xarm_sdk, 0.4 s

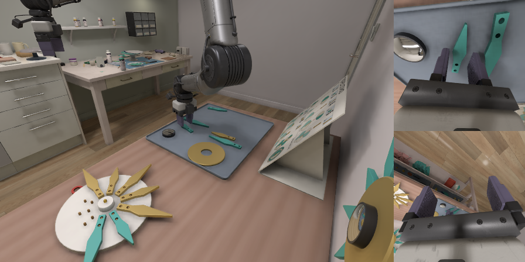R 553 -81 319, 0 0 -100, 0 -100 0, 94. L 53 104 38, 0 0 -100, -91 -41 0, 36. Base. Camera 188 863 451, -21 -83 -52, -97 23 2
right.set_servo_cartesian([552.9, -80.7, 318.9, 180.0, 0.0, 0.0])
right.set_gripper_position(850)
left.set_servo_cartesian([52.7, 103.7, 38.1, -179.8, 0.0, -66.0])
left.set_gripper_position(330)
base.move(0.0, 0.0, 0.0)

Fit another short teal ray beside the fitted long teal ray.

left.set_servo_cartesian([53.2, 102.9, 28.7, -179.8, 0.0, -66.5])
base.move(-0.1, -0.1, 0.0)
